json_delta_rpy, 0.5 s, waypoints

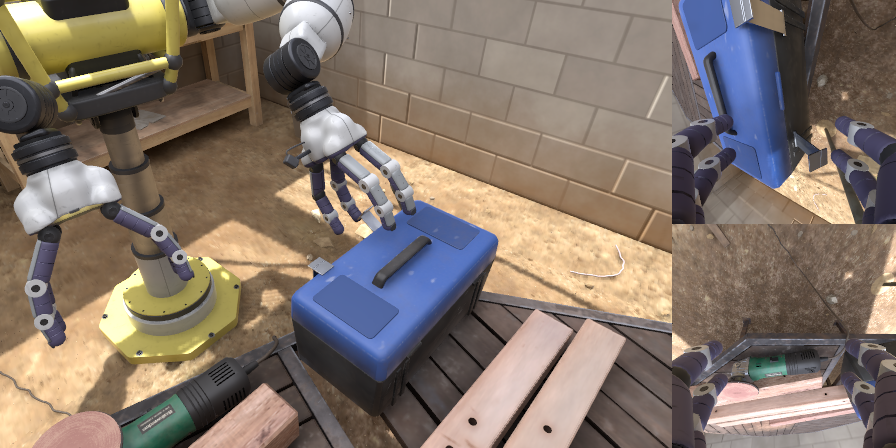R 816 -290 167, 47 2 -88, 10 99 8, 193, tips 29 -109 235, 29 109 234, -29 109 235, -29 -109 235. L 950 186 177, 59 10 -80, -81 5 -58, 160, tips 29 93 235, 29 -93 235, -29 -93 235, -29 92 234. Camera 1462 -378 749, -58 53 -62, 67 74 1

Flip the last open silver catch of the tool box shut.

{"right": {"position": {"x": -0.2, "y": -0.2, "z": 0.2}, "rotation": {"roll": 0.1, "pitch": 0.0, "yaw": 0.0}, "grip": 0.95, "thumb": {"thumb_x": 0.0, "thumb_y": 0.6, "thumb_z": 0.0}, "index": {"index_x": 0.0, "index_y": -0.5, "index_z": 0.1}, "middle": {"middle_x": 0.0, "middle_y": -0.6, "middle_z": 0.1}, "ring": {"ring_x": 0.0, "ring_y": 0.6, "ring_z": 0.1}}, "left": {"position": {"x": 61.4, "y": 5.4, "z": 23.0}, "rotation": {"roll": 5.9, "pitch": 6.5, "yaw": 3.6}, "thumb": {"thumb_x": 0.0, "thumb_y": 0.3, "thumb_z": -0.1}, "index": {"index_x": 0.0, "index_y": 0.2, "index_z": 0.0}, "middle": {"middle_x": 0.0, "middle_y": 0.1, "middle_z": 0.1}, "ring": {"ring_x": 0.0, "ring_y": 0.3, "ring_z": 0.0}}}
